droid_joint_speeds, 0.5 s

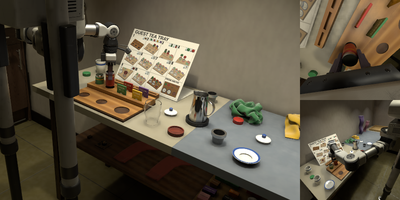R joints -78 87 94 103 94 87 19, 688 221 91, 0 0 -100, -70 -71 0, 42. Torso joints 679. Base. Camera -326 -719 611, 75 51 -42, 59 -80 7

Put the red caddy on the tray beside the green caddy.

[-0.01, -0.07, 0.08, -0.01, 0.08, -0.08, 0.01, 0.71, 0.000, 0.000, 0.000, 0.000]
